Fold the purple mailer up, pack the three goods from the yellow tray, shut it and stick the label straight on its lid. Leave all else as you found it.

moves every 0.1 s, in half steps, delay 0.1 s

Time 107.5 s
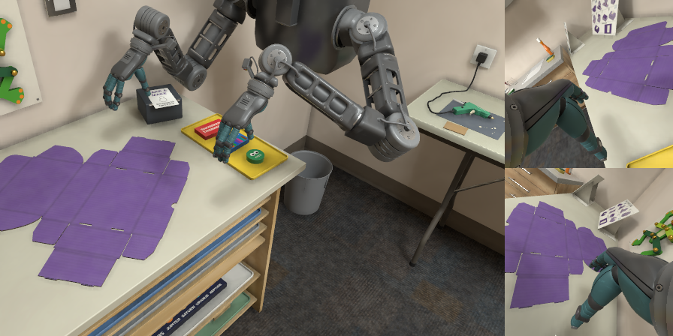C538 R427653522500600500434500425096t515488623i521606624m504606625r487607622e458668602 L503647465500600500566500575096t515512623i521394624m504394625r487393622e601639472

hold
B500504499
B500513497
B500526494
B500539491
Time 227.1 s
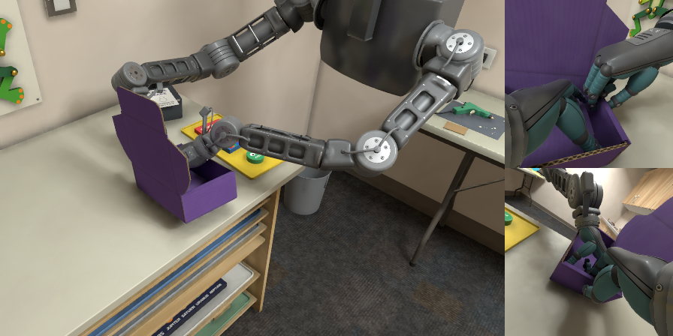C538 R454673481511597481555478420003t516538622i515567626m505545582r490540566e487641576 L458678475461583541574502567064t513507624i515400625m506457574r490460566e586641455

R499492511t499487502i500505499 L528480470t502499500
R498492508i500505499m501498499 L521482480t499500500
Ri500501500m500499495 L511486488t498500500
Ri500499500m500500494
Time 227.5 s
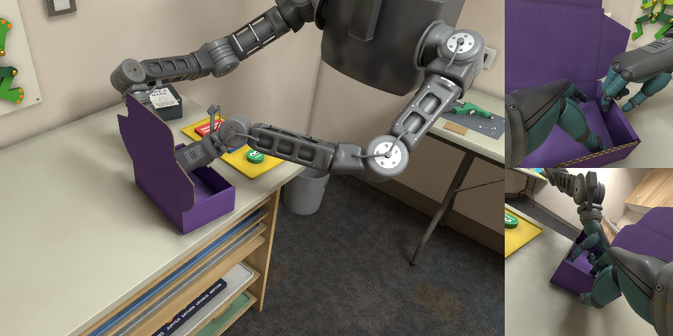C538 R453671483512598483556479420020t515523625i515573625m506543583r490540566e486640577 L463674470461583541574502567063t516506625i515400625m506457574r490460566e590641450

Rm500500495
Rm500500497 L500502500
Rm500500498
R500500500m500500498
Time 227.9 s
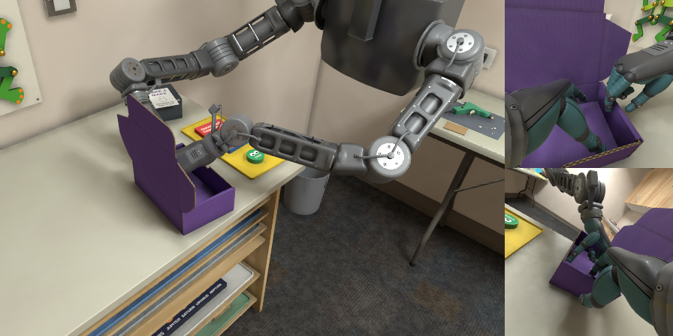C538 R453671483512598483556479420020t514522625i515572625m506543576r490540566e486640577 L464674469461583541574502567063t516506625i515400625m506457574r490460566e591641450

hold
Rm500500498
hold
R498502499m500501499 L497500501
R497500498 L496502502
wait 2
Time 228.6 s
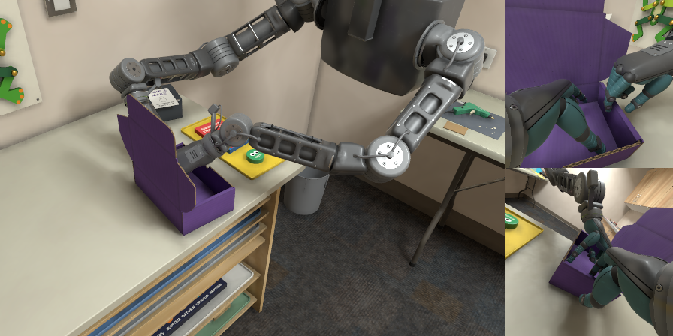C538 R453671483512598483556479420020t514522625i515572625m506544574r490540566e486640576 L463674470461583541574502567063t516506625i515400625m506457574r490460566e590641451

L500500500
hold
R503492495 L504484498497502498500
R505470482 L514448492490504494500
R508448477500502500500 L527418485483506490500e501456462
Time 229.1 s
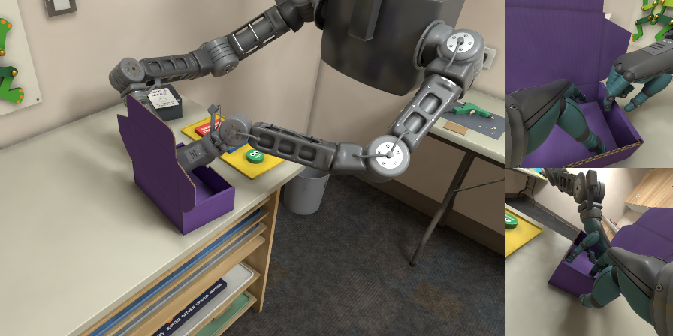C538 R453670482512598483556479420020t514522625i515572625m506544574r490540566e486639575 L464672470462584540575502567063t516506625i515400625m506457574r490460566e590639449

R506436490 L540416479474510485500
R506438515 L552436472468514480500
R506448542 L565458470464516478500
R509464558502498501500 L571472464465520480500
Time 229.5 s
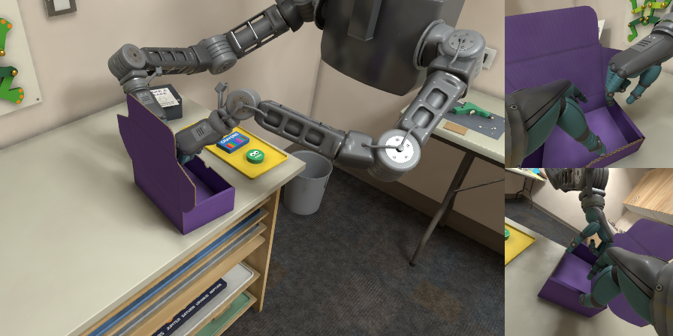C538 R455657482511598483555479419020t514522625i515572625m506544574r490540566e484637578 L473657464474593525580506560063t516506625i515400625m506457574r490460566e592629440

R516482564503498502500 L571482460470528483500
R525496565503496502500 L572488454476536489500
R532510564505494503500 L577492445483544493500
R536516562507492504500 L584496442487548495500e591476448
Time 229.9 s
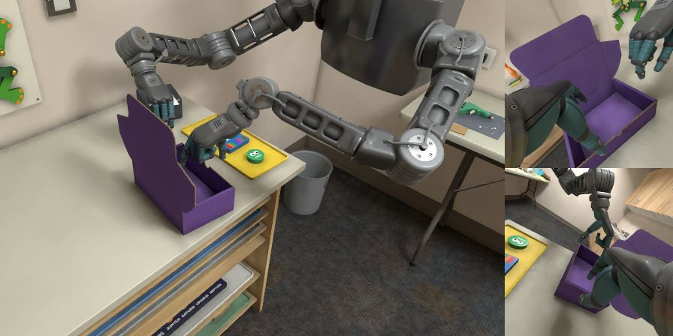C538 R458654495510598485557482420020t514522625i515572625m506544574r490540566e485639590 L489653455487599509591508540063t516506625i515400625m506457574r490460566e605625430

R538518558509494505500 L586496438487548495500
R538518558509494505500 L586494438487546495500
R537518560507494504500e511500566 L586492438490546494500
R530516552505494503500 L572494449491540495500
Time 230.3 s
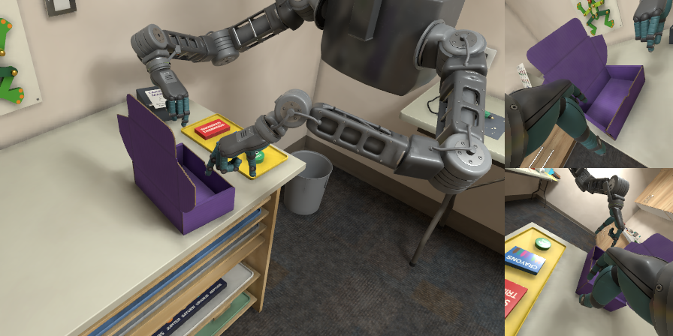C538 R466658508507599490561488422020t514522625i515572625m506544574r490540566e487641603 L506652442493600503599507507063t516506625i515400625m506457574r490460566e624620422

R517508530503496502500 L540496470495524497500
hold
hold
L497500501500500500500
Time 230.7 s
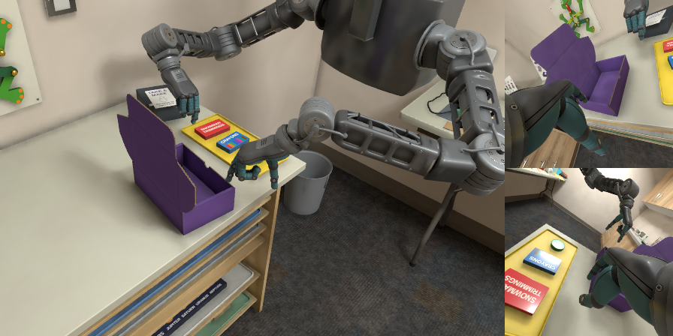C538 R469659513505600492563491423020t514522625i515572625m506544574r490540566e488640607 L514651437495600501600505492063t515506625i515400625m506457574r490460566e628618421

hold
hold
L500500500
Lt500501500i501499500m499500508r500501503
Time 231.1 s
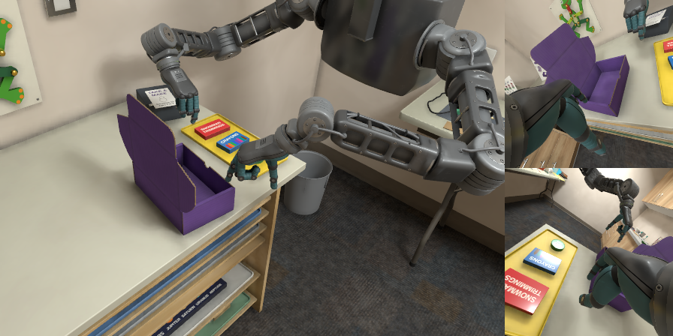C538 R469659513506600492563491423020t514522625i515572625m506544574r490540566e488640607 L514651437495600501600505492063t515506625i515400625m506457574r490460566e628618421

Lt500503499i503496500m498494527r500500521
Lt500505498i505495499m498468545r498484545
Lt500505498i505496499m497446539r498450551
Lm498447521r497439532
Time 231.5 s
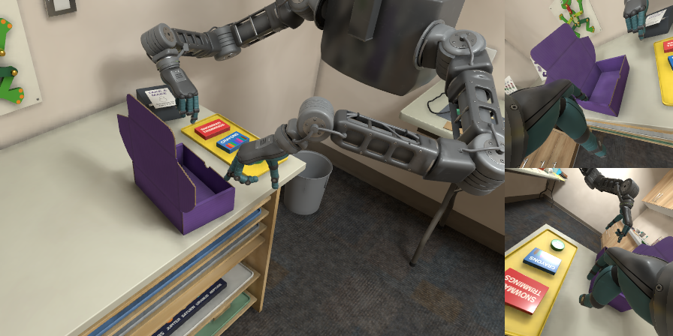C538 R469659513506600492563491423020t514522625i515572625m506544574r490540566e488640607 L514652437495600501600505492083t515510623i520397625m502427621r488443614e628618421

Li501497499m502470505r500452508
Lm501486500
Lr500491498
hold
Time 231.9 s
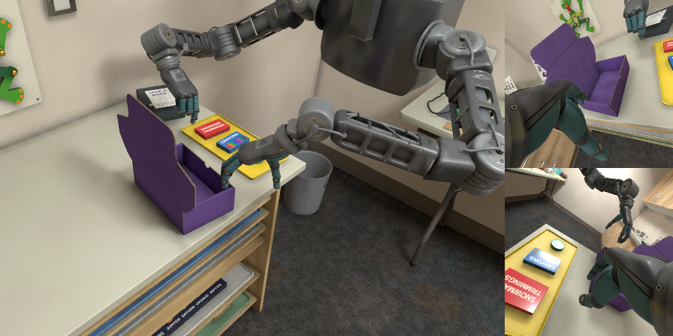C538 R469659513506600492563491423020t514522625i515572625m506544574r490540566e488640607 L514652437495600501600505492096t515512623i521396625m504394626r488394622e628618421

Rt500495501i500506502m499500505r500500501 Lr500498500
Rt500485501i500517502m499504522r500499516
Rt500474500i503526500m498526543r498514542
Rt501472497i503525497m497549542r497544552
Rt501480497i505517497m499557525r497559536
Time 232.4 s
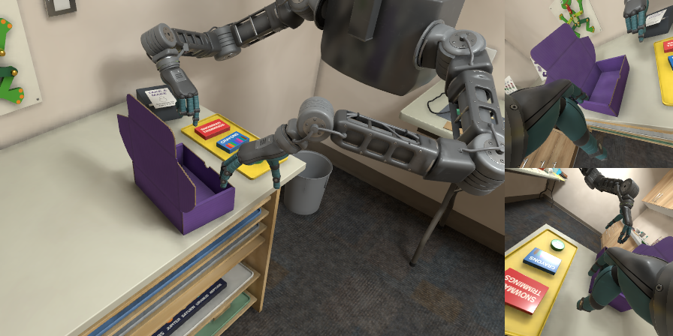C538 R469659513506600492563491423058t514503626i517594627m504557610r489544599e488641607 L514652437495600501600505492096t515512623i521396625m504394626r488393622e628618421

Rm500533507r499551512
Rm501517500r501524500
Ri501500500r501512498
Rr500505499
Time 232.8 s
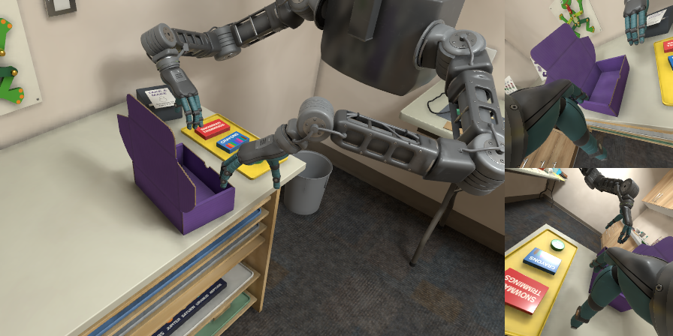C538 R469659513506600492563491423096t515488623i521606624m504604625r488602622e488640607 L514652437495600501600505492096t515512623i521396625m504394626r488393622e628618421

hold
hold
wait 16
R516506521502498501500t500510501i500491501m500494500r500489500
R531510543504496505500
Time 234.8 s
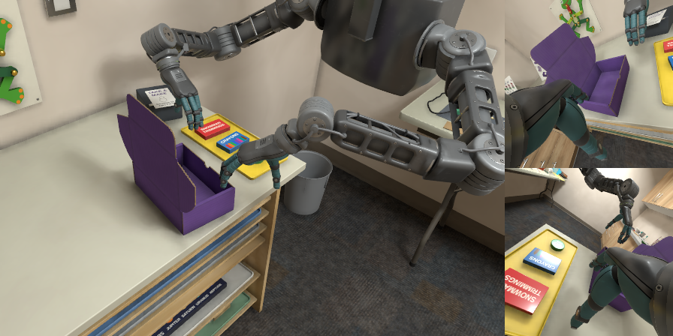C538 R469659513506600492563491423096t515488623i521605624m504606625r487606622e488641609 L514652437495600501600505492096t515512623i521396625m504394626r488393622e628618421

R541514558506496506500i500493500m500494500r500495500
R541512558507496504500i500497500m500494500r500498500
R540512555505496503500t500504501i500497501m500498501
R538512554505494503500t500501500i500499500m500497500
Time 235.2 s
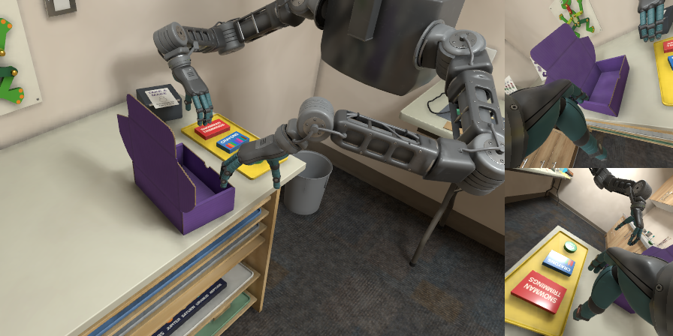C538 R477662525503600497566496425083t515498624i521596625m504597625r487597622e492638622 L514652437495600501600505492096t515512623i521396625m504394626r488393622e628618421

R539514557505494503500
R537512553505496503500i500501500
R525508533503498502500t500499500
R509502512
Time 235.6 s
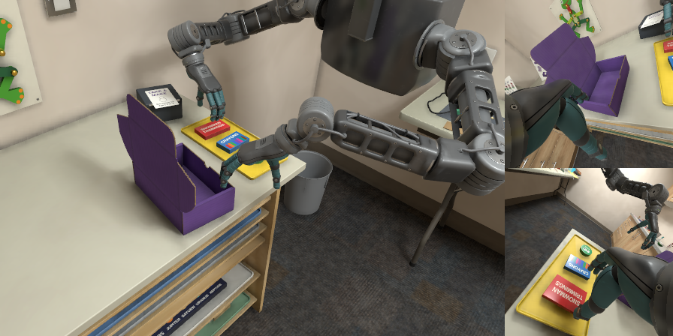C538 R485664536500600500568500427081t515499624i521595625m504595625r487596622e496634633 L514652437495600501600505492096t515512623i521396625m504394626r488393622e628618421

hold
hold
hold
hold
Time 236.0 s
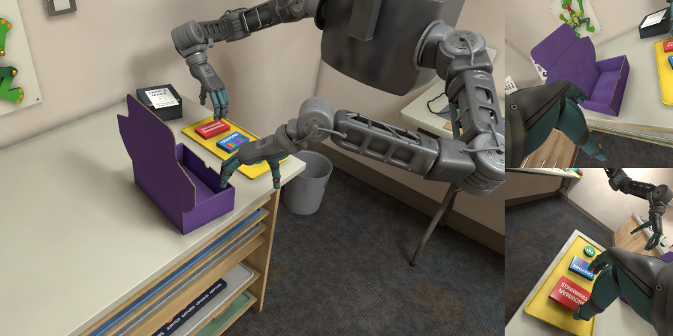C538 R485664536500600500568500427082t515498624i521596626m504595625r487596622e496634633 L514652437495600501600505492096t515512623i521396625m504394626r488393622e628618421

hold
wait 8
R500508500t500502500m500498500r500499500
R500546500t500505500i500496500m500495500r500495500
R500584500
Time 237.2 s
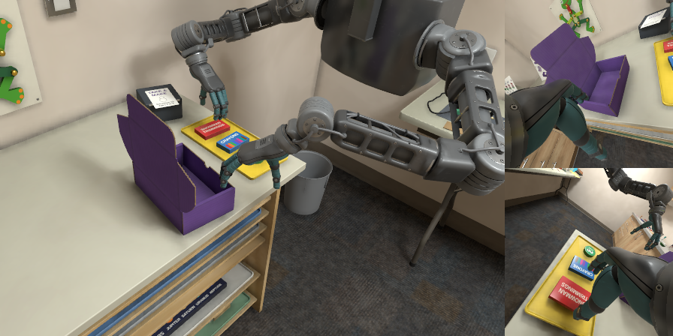C538 R485665536500600500568500427080t515499624i521595626m504594625r487595622e497635633 L514651437495600501600505492096t515512623i521396625m504394626r488393622e628618421

R502590501i500496500
R500568500t500505500i500499500
R498536499t499500500i500499500
Rt500499500
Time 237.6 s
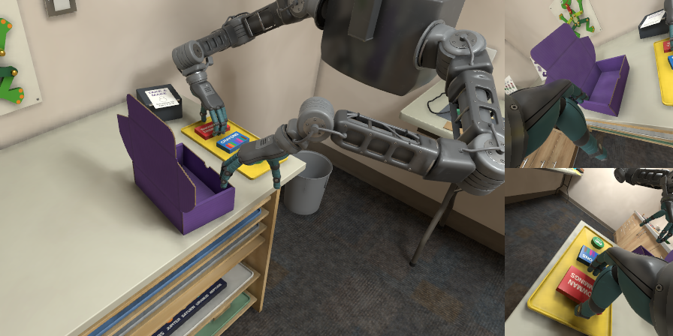C538 R485681536501600500568500427071t515505624i521591626m504591625r487591622e500639633 L514652437495600501600505492096t515512623i521396625m504394626r488393622e628618421

Rt500498500
Rt500505500i500496500m500495500r500495500
Rt500505500
Rt500505500i500496500m500495500r500495500
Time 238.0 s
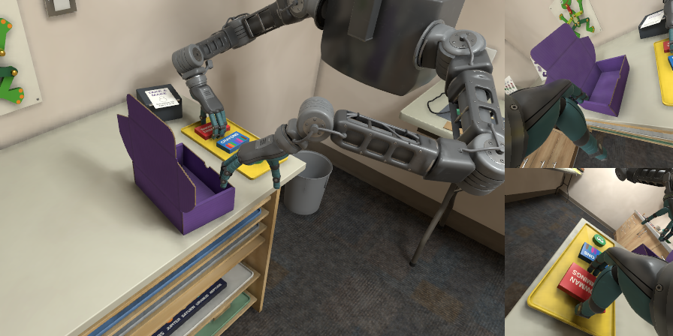C538 R485682536500600500568500427065t515507624i521588626m504587625r488587622e500639633 L514652437495600501600505492096t515512623i521396625m504394626r488393622e628618421

Rt500505500i500496500m500495500r500495500
Ri500496500m500495500r500495500
Rt500504500i500496500m500495500r500495500
Rt500504500i500495500m500495500r500495500
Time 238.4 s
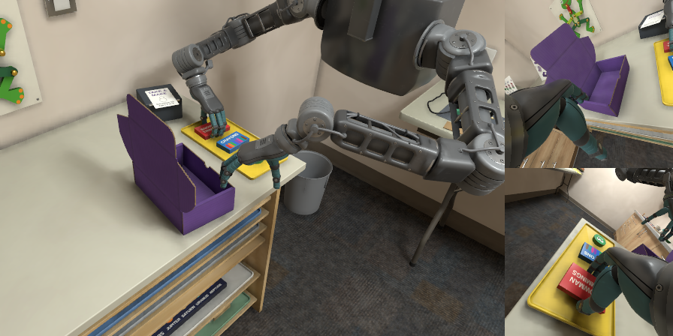C538 R485682536500600500568500427057t515511624i521583626m504582625r488582622e500639633 L514652437495600501600505492096t515512623i521396625m504394626r488393622e628618421

Rt500499500i500495500m500501500r500495500
Ri500495500r500501500
Rt500502500i500499500m500499500r500500499
Rt500509500i500499500m500497500r500499500
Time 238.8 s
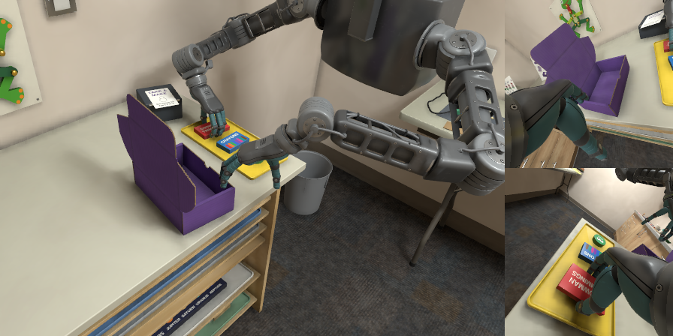C538 R485682536500600500568500427057t515509624i521580626m504582625r487580621e500639633 L514652437495600501600505492096t515512623i521396625m504394626r488393622e628618421

Rt500513499i500496499m500496499
Rt500513499i500495499m500496499
Ri500493499m500495499
Rt500512499r500498500
hold
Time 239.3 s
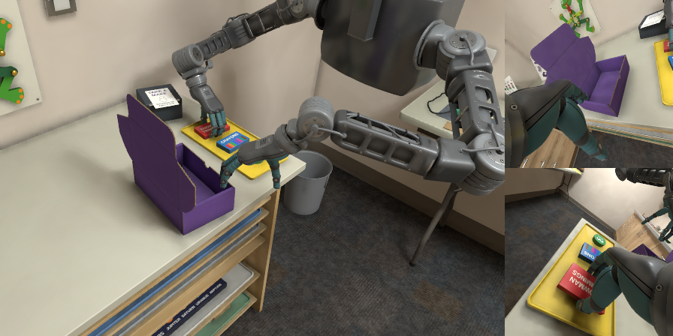C538 R485682536500600500568500427053t516512624i521580625m504580625r487580622e500639633 L514652437495600501600505492096t515512623i521396625m504394626r488393622e628618421

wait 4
R500458500
R500414500
R499390497
R497398489
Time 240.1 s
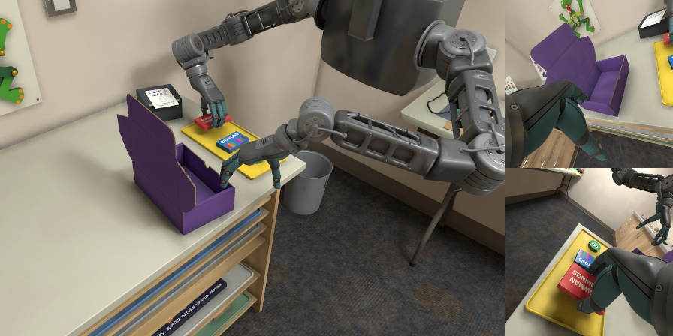C538 R485668536500600500568500427053t516512624i521580625m504580625r487580622e497635633 L514651437495600501600505492096t515512623i521396625m504394626r488393622e628618421

R491428456
R482462423
R477486399500502500500
R477494395
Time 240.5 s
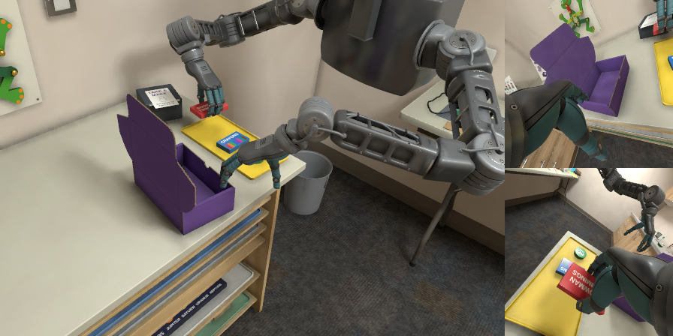C538 R482658523500600500568500427053t516512624i521580625m504580625r487580622e490637618 L514651437495600501600505492096t515512623i521396625m504394626r488393622e628618421

R477500395500502500500
R476500397
R476500397498502499500
R476500397
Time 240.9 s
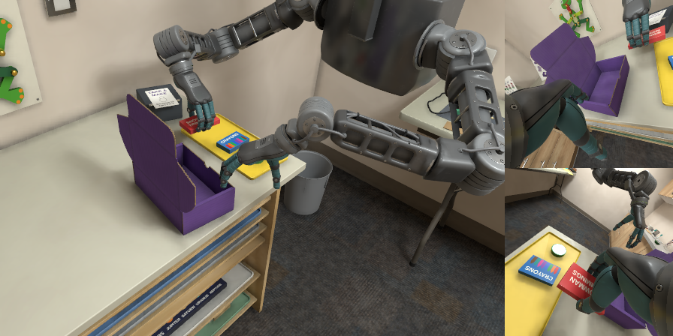C538 R477658501501600501567500426053t516512624i521580625m504580625r487580622e485640595 L514651437495600501600505492096t515512623i521396625m504394626r488393622e628618421

R476500397499502502500
R474500396499502502500
R475500394
R476502397497502501500t499512499m500496500r501497499
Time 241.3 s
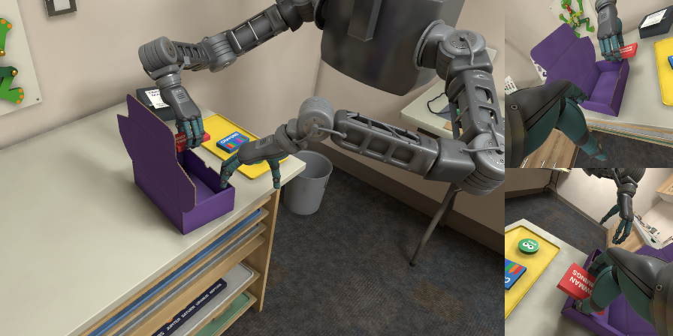C538 R472658480501600501566500425053t516512624i521580625m504580625r487580622e484636573 L514652437495600501600505492096t515512623i521396625m504394626r488393622e628618421

R479518408
R481542425499502502500
R489574455
R495594484
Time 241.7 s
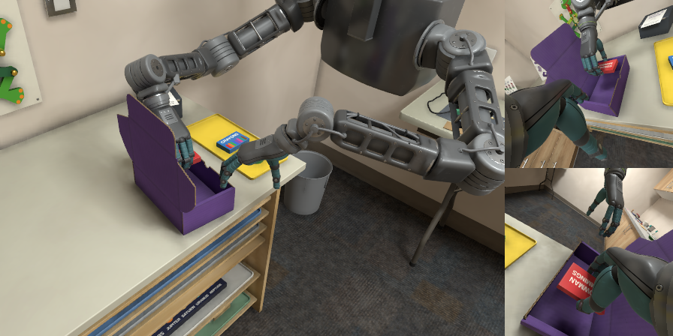C538 R468665464500600500566500425053t515512624i521580625m504580625r488579621e487632558 L514651437495600501600505492096t515512623i521396625m504394626r488393622e628618421

R499598502500502500500
R501582503t499509499i500496500m500497499r500499500
R500548500t500503500i500499500m500499500
Rt500499500i500501500m500501500r500501500
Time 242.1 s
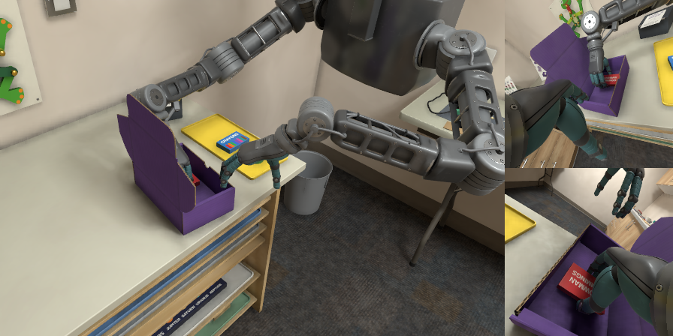C538 R468682464500600500565500424054t515511624i521580625m504580625r488579621e491637558 L514652437495600501600505492096t515512623i521396625m504394626r488393622e628618421

Rt500497500i500503500m500503500r500503500
R499500502t500495500i500505500m500505500r500505500
Rt500493500i500508500m500509500r500509500
Rt500496500m500507500
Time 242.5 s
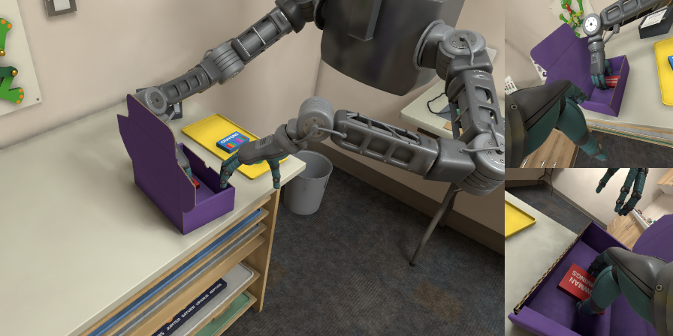C538 R468682464500600500565500424065t515506625i521586625m504586625r488585621e491637558 L514652437495600501600505492096t515512623i521396625m504394626r488393622e628618421

Rm500504500
R500492500
R500456500
R498416499
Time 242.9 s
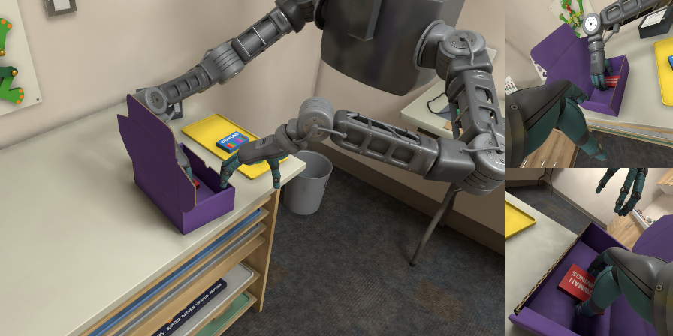C538 R468679464500600500565500424070t515504624i521589625m504589625r488589621e490636558 L514652437495600501600505492096t515512623i521396625m504394626r488393622e628618421

R497394501
R503396506t500499500i500501500m500501500r500501500
R521428535500496500500
R541464565500494500500t500499500i500502500m500501500r500502500
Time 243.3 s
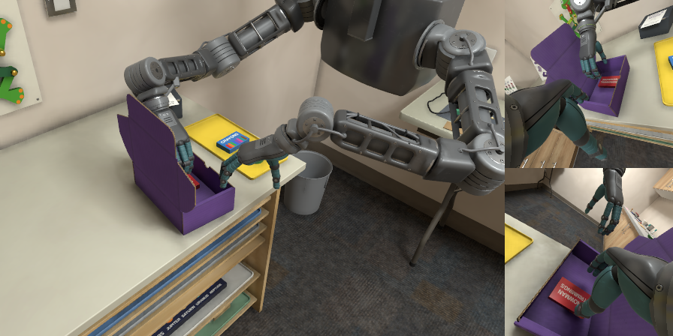C538 R469659466499600500566500425072t515503624i521590625m504590625r488590621e486632561 L514651437495600501600505492096t515512623i521396625m504394626r488393622e629618421

R554496588501492498500i500501500m500501500
R556508592501492498500t500499500i500502500m500502500r500502500
R554514591501492498500t500499500i500501500
R554516591500492500500t500498500i500502500m500502500r500502500e506526595
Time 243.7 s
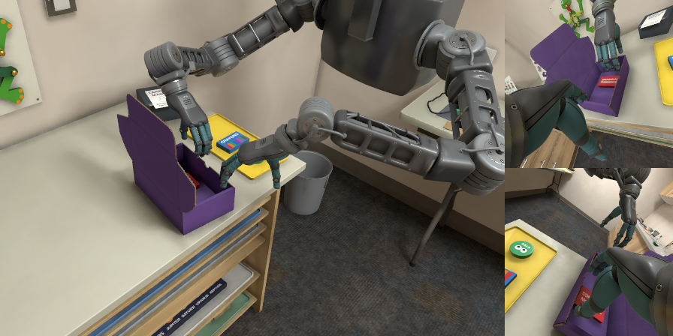C538 R480659484500600500570500428074t515502624i521592625m504592625r488592621e487641579 L514651437495600501600505492096t515512623i521396625m504394626r488393622e628618421

R558516593500492500500i500501500
R557514594501492498500t500498500i500502500m500502500r500502500
R556514592501492498500i500501500
R554514591501492498500t500498500i500502500m500502500r500502500
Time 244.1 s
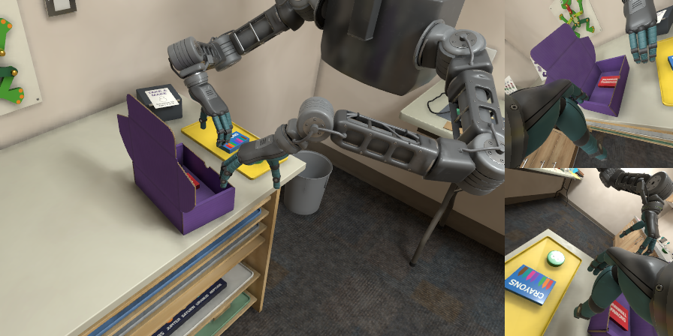C538 R492662503500600499573500432079t515500624i521594625m504594625r488594621e489644599 L514652437495600501600505492096t515512623i521396625m504394626r488393622e628618421

R554514591503492499500i500501500m500501500
R553514585503492499500
R534508554
R513504521
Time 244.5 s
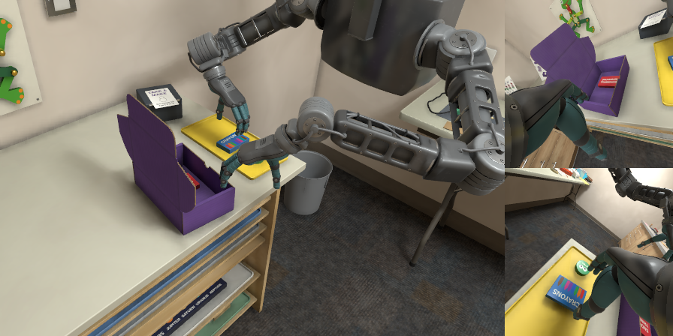C538 R502664520500600500577500436081t515499624i521594625m504595625r488595621e493642616 L514652437495600501600505492096t515512623i521396625m504394626r488393622e628618421

R500500500
hold
hold
hold
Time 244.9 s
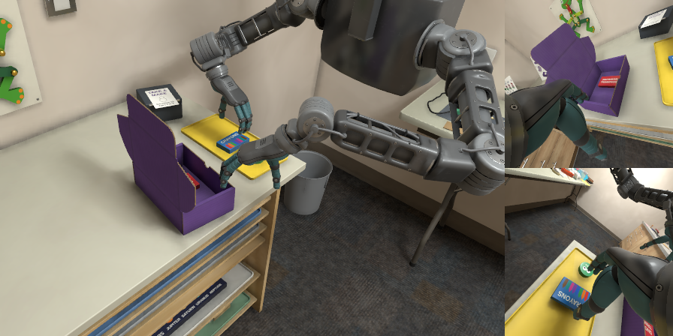C538 R502664520500600500577500436081t515499624i521594625m504595625r488595621e493642616 L514652437495600501600505492096t515512623i521396625m504394626r488393622e628618421

hold
hold
hold
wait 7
R500546500t500505500i500495500m500495500r500495500
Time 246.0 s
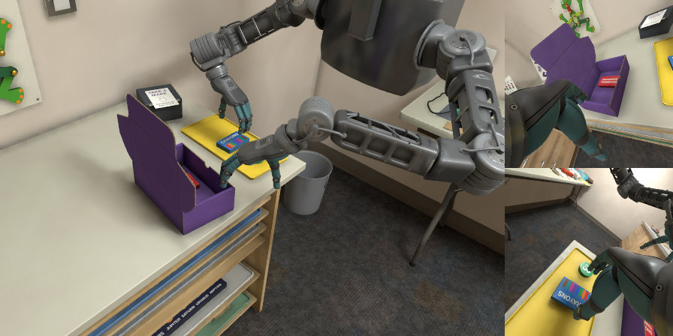C538 R502664520500600500577500436081t515499624i521594625m504595625r488595621e493642616 L514652437495600501600505492096t515512623i521396625m504394626r488393622e628618421

R498586499
R502594501t500501500i500499500m500499500
R500568500t500506500i500497500m500499500
R497536501t499500500i500499500
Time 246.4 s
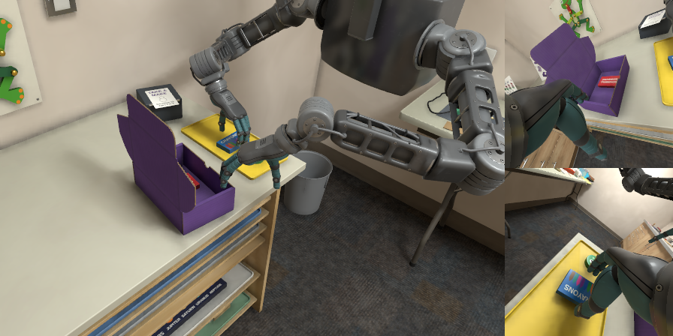C538 R502679520500600501577500436074t515502624i521591625m504591625r488591621e497646619 L514652437495600501600505492096t515512623i521396625m504394626r488393622e628618421

Rt500504500i500497500m500498500
Rt500499500i500501500m500499500
Rt500504500i500495500m500495500r500495500
Rt500504500i500495500
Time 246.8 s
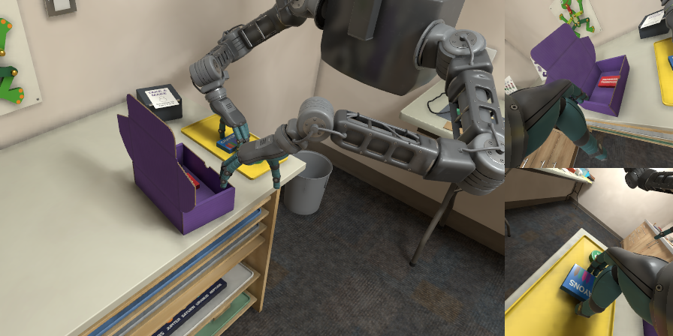C538 R502682520500600500577500436068t515505625i521588625m504590625r488589621e497646619 L514652437495600501600505492096t515512623i521396625m504394626r488393622e628618421

Ri500495500m500495500r500495500
Rt500504500i500495500m500495500r500495500
Rt500504500i500495500m500495500r500495500
Rt500504500i500495500m500495500r500495500
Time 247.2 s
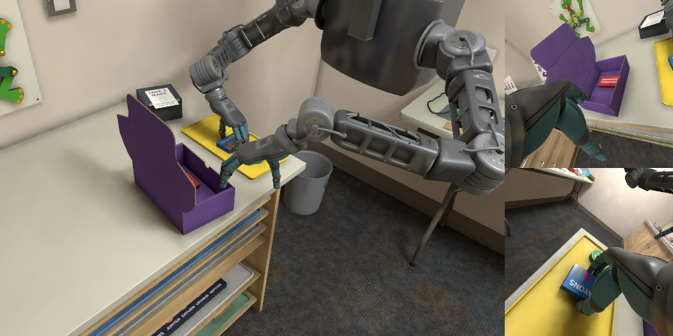C538 R502682520500600500577500436057t515510625i521582625m504583625r488582621e497646619 L514652437495600501600505492096t515512623i521396625m504394626r488393622e628618421

R500502500t500504500i500495500m500495500r500495500
Rt500499500i500499500m500495500r500495500
Rm500495500r499500500
Rt500504500i500498500m500501500r499500500
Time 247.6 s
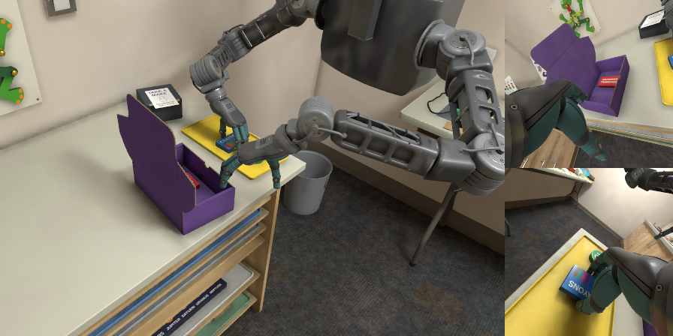C538 R502682520500600500577500436054t515510625i521580625m504578625r487579622e497646619 L514652437495600501600505492096t515512623i521396625m504394626r488393622e628618421

Rt500510500i500496500m500501500r500499500
Rt500514499i500493500m500499500
Rm500497499
Ri500492499m500495499
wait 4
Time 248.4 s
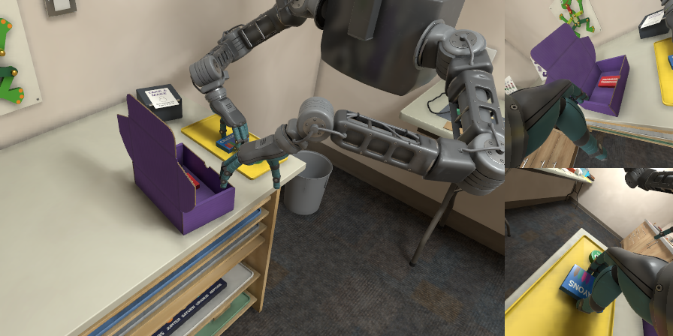C538 R502682520500600500577500436052t516512625i521579625m504579625r487579622e497646619 L514652437495600501600505492096t515512623i521396625m504394626r488393622e628618421

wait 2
R500458500
R500416500
R498392496
R494398490
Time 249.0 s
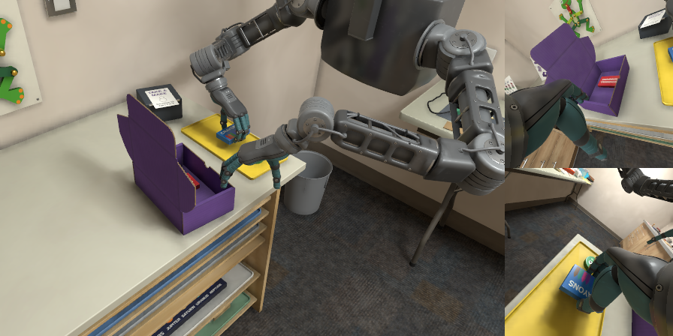C538 R502668519500600500577500436052t516512625i521579625m504579625r487579622e494643617 L514652437495600501600505492096t515512623i521396625m504394626r488393622e628618421

R480426463500502500500
R461460434500506500500
R448484413499508497500
R444494408498508499500
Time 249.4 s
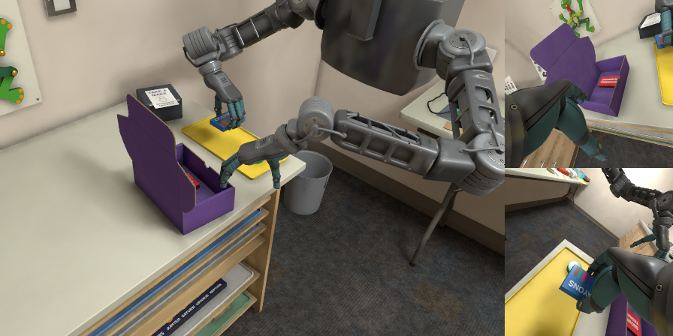C538 R495658508500600500574500433052t515512625i521579625m504579625r487579622e488642603 L514652437495600501600505492096t515512623i521396625m504394626r488393622e628618421

R444500408500508500500
R446500409499508502500
R446500409499508502500
R444500408499508502500
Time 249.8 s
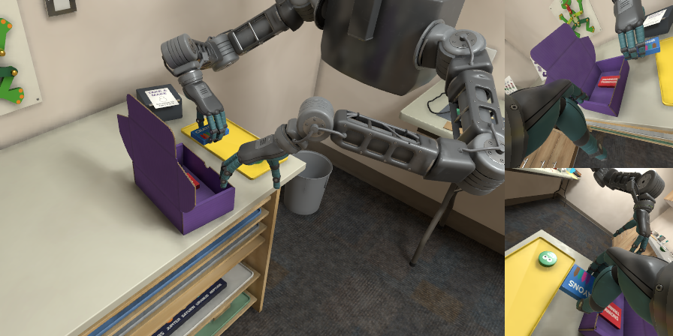C538 R484658489500600500571500429052t515512625i521579625m504579625r487579622e486640584 L514652437495600501600505492096t515512623i521396625m504394626r488393622e628618421

R444500408500508500500
R446500409497508501500
R445510414499508502500
R452526422499506502500
